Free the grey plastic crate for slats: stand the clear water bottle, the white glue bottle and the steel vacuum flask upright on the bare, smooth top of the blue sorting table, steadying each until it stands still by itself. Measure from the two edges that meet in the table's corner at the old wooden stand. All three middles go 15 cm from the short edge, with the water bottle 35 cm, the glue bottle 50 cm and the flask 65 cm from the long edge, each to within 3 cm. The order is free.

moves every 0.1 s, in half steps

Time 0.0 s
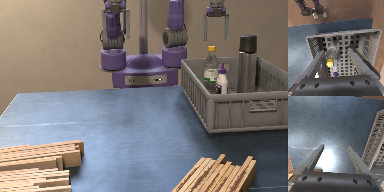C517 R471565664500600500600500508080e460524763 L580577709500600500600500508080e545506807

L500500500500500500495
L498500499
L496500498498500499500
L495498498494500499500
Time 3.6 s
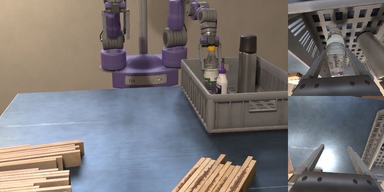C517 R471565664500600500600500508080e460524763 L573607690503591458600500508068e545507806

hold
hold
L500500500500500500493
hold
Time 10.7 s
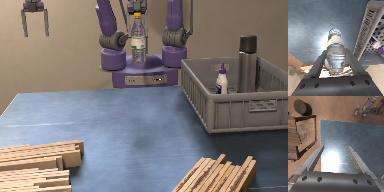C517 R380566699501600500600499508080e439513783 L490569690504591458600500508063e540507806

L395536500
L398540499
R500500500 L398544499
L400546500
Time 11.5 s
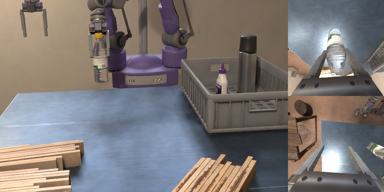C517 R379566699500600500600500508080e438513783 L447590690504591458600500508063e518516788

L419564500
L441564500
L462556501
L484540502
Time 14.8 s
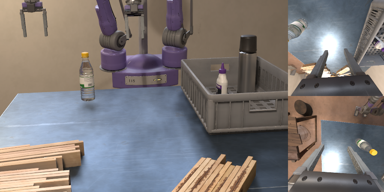C517 R379566699500600500600500508080e438513783 L492570689503591458600501508054e540507806

L609508476
L607510475
L607512475
L607512475
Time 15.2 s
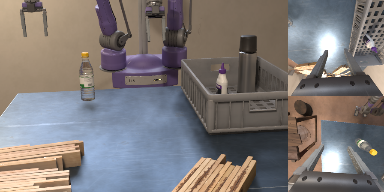C517 R379566699500600500600500508080e438513783 L515572684503591458600501508054e542506809

L607514475
L607516475
L607518475
L605520474
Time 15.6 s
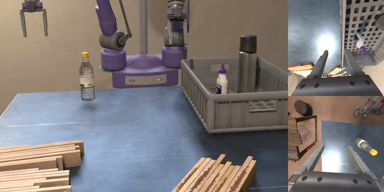C517 R379566699500600500600500508080e438513783 L538576678503591458600501508054e543506808

L605520474
L605522474
L605522474
L603524473
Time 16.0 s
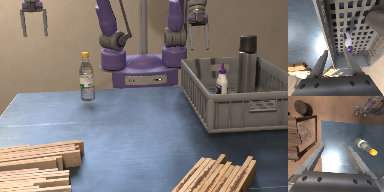C517 R379566699500600500600500508080e438513783 L560580672503591458600501508054e544508802

L596522474
L584520478
L564516484
L542510490
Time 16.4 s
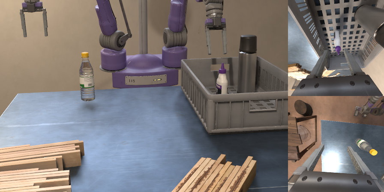C517 R379566699500600500600500508080e438513783 L575584668503591458600501508054e548510794

L519504495
hold
hold
hold
hold
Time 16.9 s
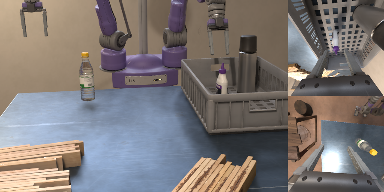C517 R379566699500600500600500508080e438513783 L578585668503591458600500508054e548511793

L501516494
L500532485
L500554476
L500570470
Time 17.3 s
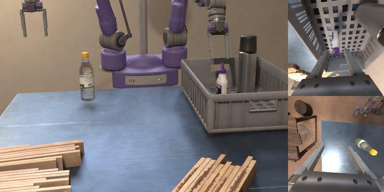C517 R379566699500600500600500508080e438513783 L578591665503591458600500508054e549512789

L503582464
L504586460
L503578464
L502566470500500500494
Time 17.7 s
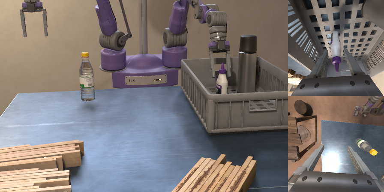C517 R379566699500600500600500508080e438513783 L578609657503591458600500508054e552518778

L501548478
L500532485500500500495
L501514492
L501504498
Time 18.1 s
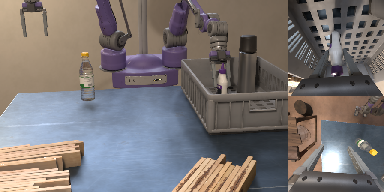C517 R379566699500600500600500508080e438513783 L579616653503591458600500508045e553522773

hold
hold
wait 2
L500500500500500500494
hold
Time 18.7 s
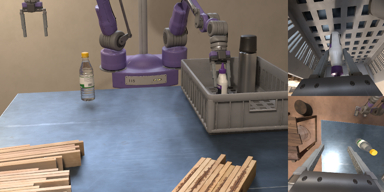C517 R379566699500600500600500508080e438513783 L579616653503591458600500508045e553522773

L500500500500500500494
L500500500500500500494
hold
L500500500500500500494
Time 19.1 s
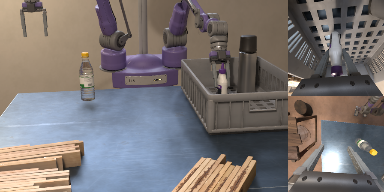C517 R379566699500600500600500508080e438513783 L579616653503591458600500508041e553522773

L500492500
L500478500
L500466500
L500462500
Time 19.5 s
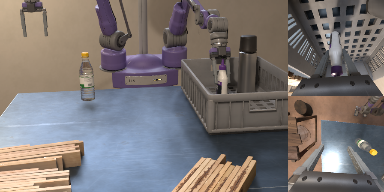C517 R379566699500600500600500508080e438513783 L579611653503591458600500508041e553521774

L499470502
L499484502
hold
hold
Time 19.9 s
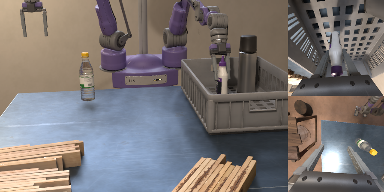C517 R379566699500600500600500508080e438513783 L579609654503591458600500508041e552520776

L500482500
L497462501
L492438503
L485420504
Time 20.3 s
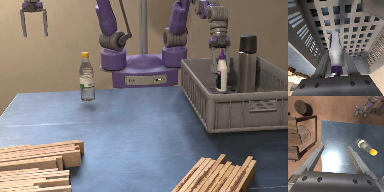C517 R379566699500600500600500508080e438513783 L578599654503591458600500508041e552519778

L471408511
L456406516
L438416523
L423430527
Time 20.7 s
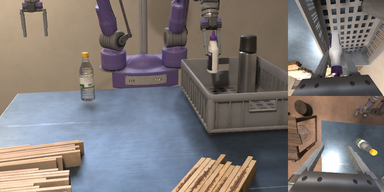C517 R379566699500600500600500508080e438513783 L567581658503591458600500508041e548514785

L409450532
L402466534
L399482536
L396494538
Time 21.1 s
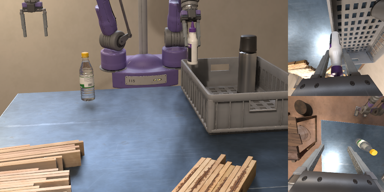C517 R379566699500600500600500508080e438513783 L549575664504591458600500508041e543510794

L396506538
L397514536
L399520536
L399526536
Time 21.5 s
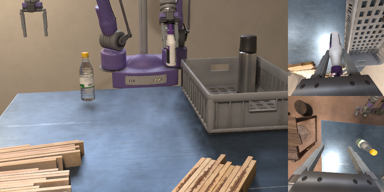C517 R379566699500600500600500508080e438513783 L524578673504591458600500508041e541508801

L402530535
L402534534
L404540534
L406544535
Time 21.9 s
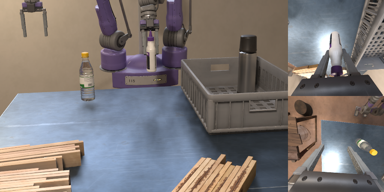C517 R379566699500600500600500508080e438513783 L504586681504591458600500508041e539508802

L407546533
L409550532
L412556531
L415560530
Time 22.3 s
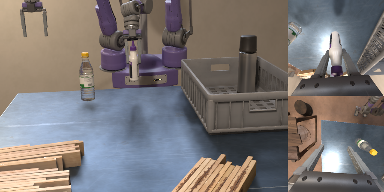C517 R379566699500600500600500508080e438513783 L485598688503591458600500508041e535509798

L420566528
L430570526
L451566518
L469556511
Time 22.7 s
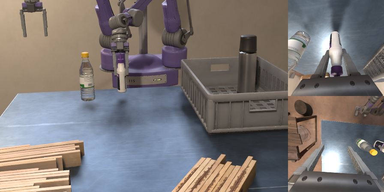C517 R379566699500600500600500508080e438513783 L472613692503591458600500508041e528512792

L487540505
L497526503
L499518502
L500516500
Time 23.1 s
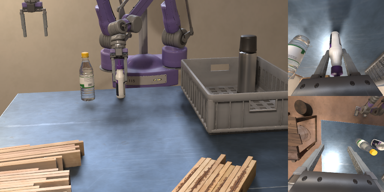C517 R379566699500600500600500508080e438513783 L471618693503591458600500508041e525514789

L500508500
hold
hold
L500502500500500500514
hold
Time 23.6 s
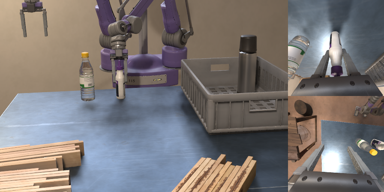C517 R379566699500600500600500508080e438513783 L471619693503591458600500508041e525514789

hold
hold
hold
hold
L499486506
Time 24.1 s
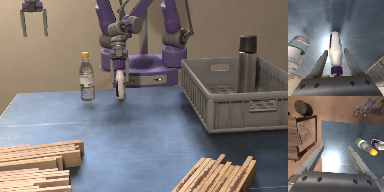C517 R379566699500600500600500508080e438513783 L471619693503591458600500508055e525514788

L498468514
L499452523
L500440526
L509424524
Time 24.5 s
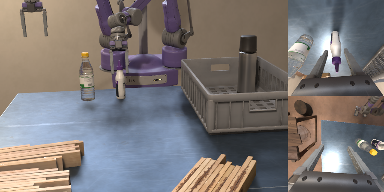C517 R379566699500600500600500508080e438513783 L470608698503591458600500508055e529511794

L522412520
L543412517500498500500
L564418513500496500526
L581428509500496500500
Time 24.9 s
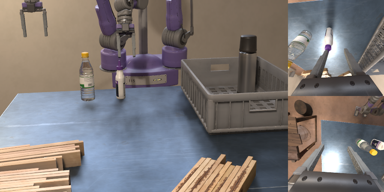C517 R379566699500600500600500508080e438513783 L481590701504591458600500510055e538507805

L589438506500494500500
L595446502498492499500
L600454502499490497500
L602460501501488498500
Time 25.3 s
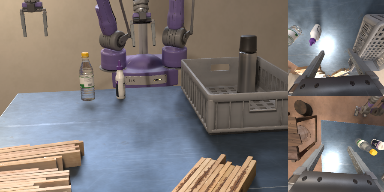C517 R379566699500600500600500508080e438513783 L501579702507591458599500516080e546505817

L605464500500488500500
L606468498498488499500
L606472498498486499500
L606474496500486500500
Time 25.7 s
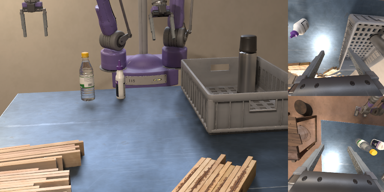C517 R379566699500600500600500508080e438513783 L524572701510591459597501525080e547505825

L609478495501486498500
L609480495501486498500
L609480495499486497500
L609482495498486499500
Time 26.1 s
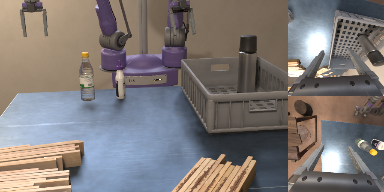C517 R379566699500600500600500508080e438513783 L547568700514591460594500534080e544505829

L609484495500486500500
L609486495501488498500
L610488494501490498500
L608490493500492500500
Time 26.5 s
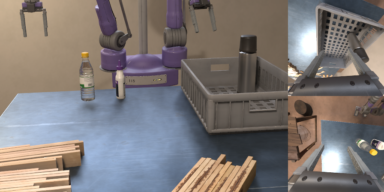C517 R379566699500600500600500508080e438513783 L571565699517591462591501542080e541505826

L608490493498492499500
L609492495499494497500
L607492495501496498500
L599494493
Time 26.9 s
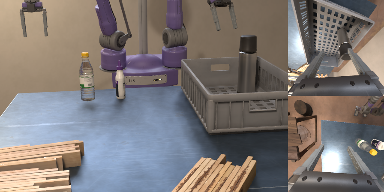C517 R379566699500600500600500508080e438513783 L593563697518591462589501545080e541505818

L586496494
L563498495
L543498497
L520498498
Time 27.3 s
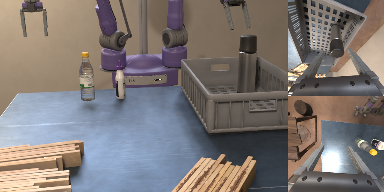C517 R379566699500600500600500508080e438513783 L606562696519591462589500545080e543506811

hold
L500500500
hold
L500502500
L502514495
L506528487
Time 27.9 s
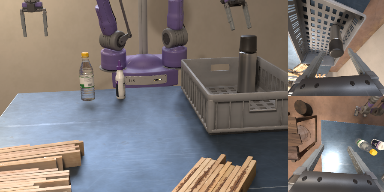C517 R379566699500600500600500508080e438513783 L606563696519591462589500545080e544506810

L509544480
L511556474
L515562471
L515562471
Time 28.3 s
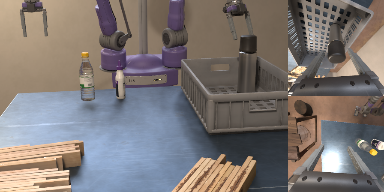C517 R379566699500600500600500508080e438513783 L609575691519591462589500545080e547507805

L513558475
L510552478
L509548480
L508544482
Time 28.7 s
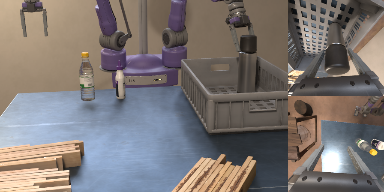C517 R379566699500600500600500508080e438513783 L611586686519591462589500545080e550509799

L508536486
L507528490
L503516493
hold
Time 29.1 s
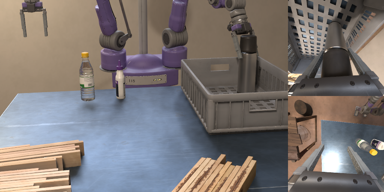C517 R379566699500600500600500508080e438513783 L612592683519591462589500545080e552510795

hold
hold
L500500500500500500460
L500500500500500500460
L500500500500500500460
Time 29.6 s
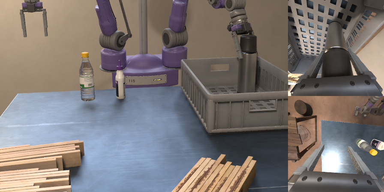C517 R379566699500600500600500508080e438513783 L612592683519591462589500545074e552510795

L500500500500500500490
L500492500500500500490
L500476500500500500490
L500462500
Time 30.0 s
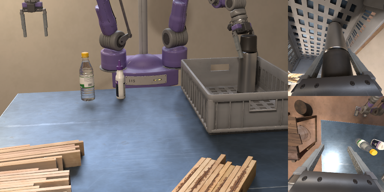C517 R379566699500600500600500508080e438513783 L613591683519591463589500545072e552510795

L499458502
L498464504
L498478504
hold
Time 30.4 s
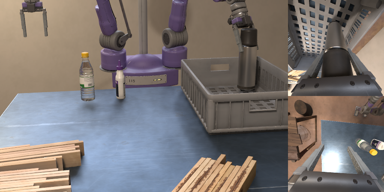C517 R379566699500600500600500508080e438513783 L612585683519591463589500545072e551510797

hold
L491480500
L481462503
L460444507
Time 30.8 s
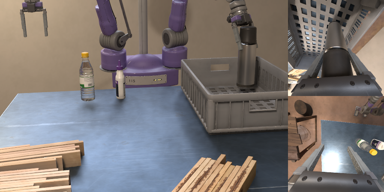C517 R379566699500600500600500508080e438513783 L611582683519591463589500545072e550509798

L441434509
L423428510
L412430512
L403436512
